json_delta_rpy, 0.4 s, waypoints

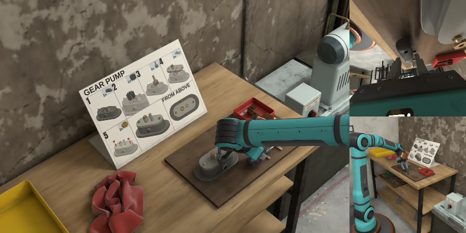R 591 -64 61, -19 -56 -81, 95 -33 0, 36. Camera 241 895 1190, 42 -60 -69, -85 -52 -7

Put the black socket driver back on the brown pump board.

{"arm": {"position": {"x": -27.5, "y": 6.7, "z": 100.0}, "rotation": {"roll": 11.8, "pitch": -4.0, "yaw": -0.5}, "grip": 0.50}}
